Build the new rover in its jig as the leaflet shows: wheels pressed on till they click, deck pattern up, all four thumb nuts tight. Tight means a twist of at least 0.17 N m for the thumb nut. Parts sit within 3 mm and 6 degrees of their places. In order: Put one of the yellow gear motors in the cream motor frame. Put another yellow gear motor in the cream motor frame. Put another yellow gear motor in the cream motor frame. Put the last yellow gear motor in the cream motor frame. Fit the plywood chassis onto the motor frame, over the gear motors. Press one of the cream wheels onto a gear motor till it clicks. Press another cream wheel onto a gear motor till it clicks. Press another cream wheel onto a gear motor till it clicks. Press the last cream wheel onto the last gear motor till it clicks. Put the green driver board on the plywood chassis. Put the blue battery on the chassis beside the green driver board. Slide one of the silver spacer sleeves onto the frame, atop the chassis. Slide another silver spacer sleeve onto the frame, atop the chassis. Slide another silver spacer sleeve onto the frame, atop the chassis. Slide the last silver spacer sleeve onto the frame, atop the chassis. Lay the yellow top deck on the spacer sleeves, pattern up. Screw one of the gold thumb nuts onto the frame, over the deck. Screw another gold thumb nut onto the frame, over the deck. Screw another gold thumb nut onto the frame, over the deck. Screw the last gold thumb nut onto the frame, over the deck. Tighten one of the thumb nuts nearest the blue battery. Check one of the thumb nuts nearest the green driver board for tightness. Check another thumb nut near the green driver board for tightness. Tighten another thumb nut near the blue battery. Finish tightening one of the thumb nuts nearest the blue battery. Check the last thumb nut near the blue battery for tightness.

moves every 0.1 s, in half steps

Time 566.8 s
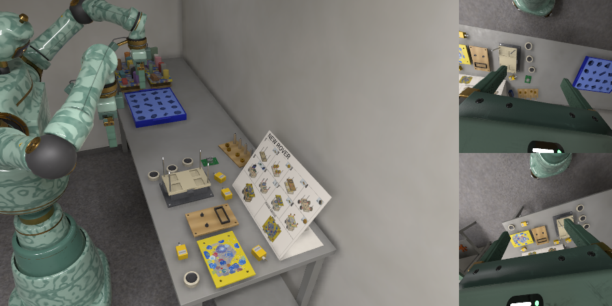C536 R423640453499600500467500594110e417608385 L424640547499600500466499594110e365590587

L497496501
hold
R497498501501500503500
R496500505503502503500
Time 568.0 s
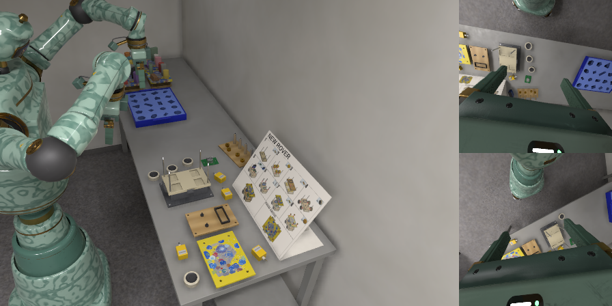C536 R419640463475594521485474595110e417610385 L424640547499600500466499594110e365590587

R486486546524524533500e500508496
R486478551527530537500e499510493
R490470555528534544500e499510493
R499460561530540549500e499510493
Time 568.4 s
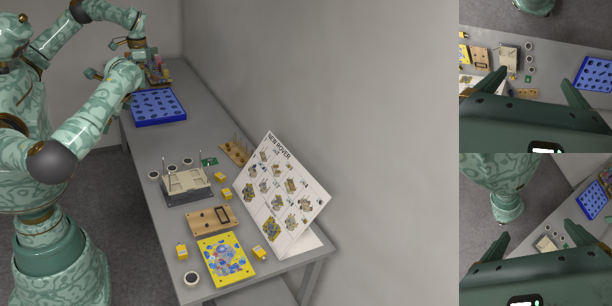C536 R416635474457578546516457589110e417611384 L424640547499600500466499594110e365590587

R511450562531544553500e499510493
R525440562533550559500e499512493
R542432558532554565500e499512493
R563424555531560571500e497510492
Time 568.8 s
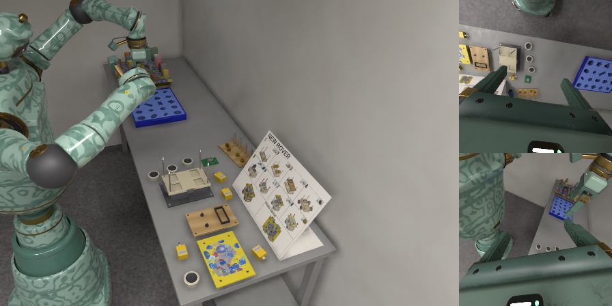C536 R423622487453544577565459564110e417613383 L424640547499600500466499594110e365590587

R587422546531562578500e496512489
R610428533530566584500e498516490
R638436516531570591500e498516490
R660448496531570596500e496514489
